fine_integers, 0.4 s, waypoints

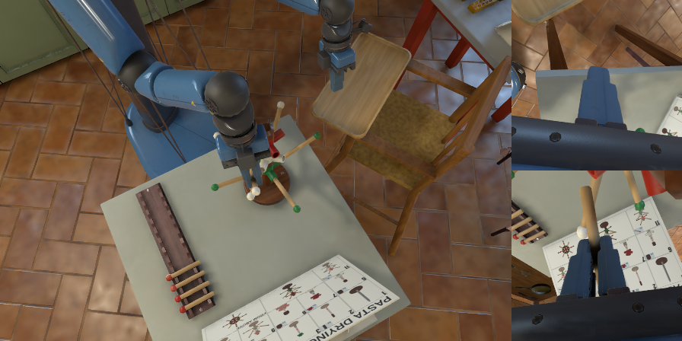R 593 -315 1090, 31 -20 -93, 72 68 10, 10. L 626 57 978, 25 -16 -95, 77 -56 30, 0. Base. Camera 764 -556 1859, -21 31 -93, 86 50 -3
59297,-31497,109036,11175,25353,-783,1039,62599,5697,97763,25545,13075,2156,0,0,0,0

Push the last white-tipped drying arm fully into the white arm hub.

64936,-28479,109616,6334,27551,-4346,883,62629,5672,97766,25542,13071,2154,0,1,12,1
